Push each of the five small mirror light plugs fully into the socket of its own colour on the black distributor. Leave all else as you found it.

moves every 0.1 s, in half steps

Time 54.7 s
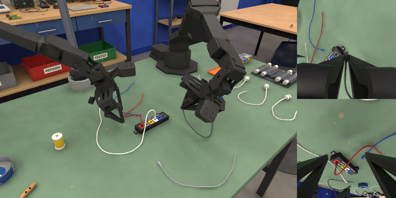C533 R481604387547588507486500599066 L528603395456581538584553485005

L471466481452584536500
L470468483453586537500
L469470485455586536500
L469472488456584538500
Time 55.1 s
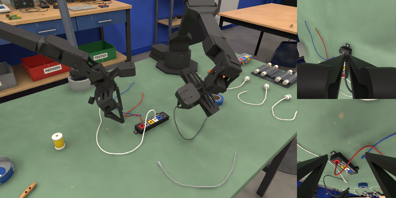C533 R481604387547588507486500599066 L525601394457582539558558442005

L470472490456584538500
L471472491459584538500
L471474491459584538500
L471476494460584540500
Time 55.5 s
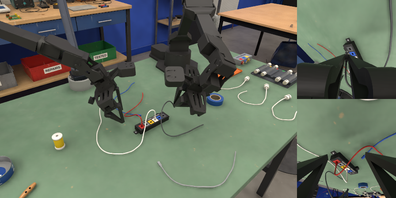C533 R481604387547588507486500599066 L521599393459581541503547412005

L469478495461580539500
L476480495470558527500
hold
hold
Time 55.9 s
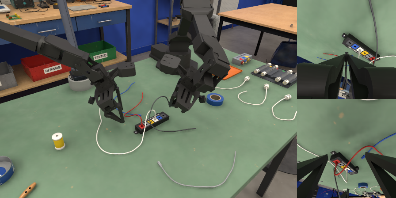C533 R481604387547588507486500599066 L518598394460581543465530411005

hold
hold
L488484494484530515500
L480486497473556527500
